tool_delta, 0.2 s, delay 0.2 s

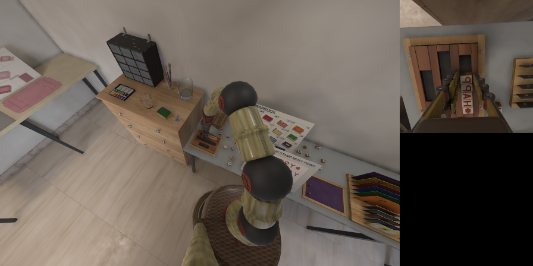R 55 915 522, 0 100 0, 44 0 90, 31. Base. Camera 956, 0 86 50, 100 0 0

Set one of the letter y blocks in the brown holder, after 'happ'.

R500501486500500500499
